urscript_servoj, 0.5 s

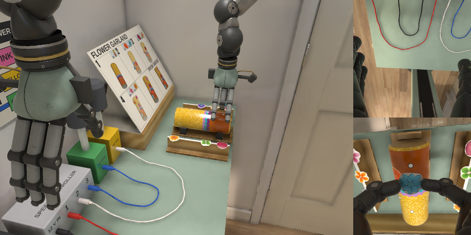R joints 64 72 -103 113 -59 -24 36, 348 -392 134, 0 -6 -100, -1 100 -6, 24, tips 0 -24 129, 23 97 133, 0 19 131, -23 97 134. L joints 101 30 -114 98 -70 7 -113, 537 159 307, 0 0 -100, 0 -100 0, 126, tips 0 76 145, 23 -74 147, 0 -74 147, -23 -74 147. Torso joints 945. Base. Camera 310 404 556, 21 -83 -52, -97 -25 0
servoj([1.1203, 1.2589, -1.8040, 1.9768, -1.0322, -0.4212, 0.6275]) # right
rq_move(206) # right
set_thumb([0.000, -0.024, 0.129]) # right
set_index([0.023, 0.097, 0.133]) # right
set_middle([0.000, 0.019, 0.131]) # right
set_ring([-0.023, 0.097, 0.134]) # right
servoj([1.7662, 0.5190, -1.9915, 1.7070, -1.2285, 0.1243, -1.9673]) # left
rq_move(0) # left
set_thumb([0.000, 0.076, 0.145]) # left
set_index([0.023, -0.074, 0.147]) # left
set_middle([0.000, -0.074, 0.147]) # left
set_ring([-0.023, -0.074, 0.147]) # left
set_torso([0.945])
set_base([0.000, 0.000, 0.0000])

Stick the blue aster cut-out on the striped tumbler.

servoj([1.1157, 1.2740, -1.8064, 1.9841, -1.0246, -0.4309, 0.6175]) # right
rq_move(211) # right
set_thumb([0.000, -0.022, 0.129]) # right
set_middle([0.000, 0.017, 0.130]) # right
set_ring([-0.023, 0.099, 0.132]) # right
servoj([1.7664, 0.5187, -1.9914, 1.7078, -1.2287, 0.1238, -1.9664]) # left
set_base([0.000, 0.000, 0.0001])
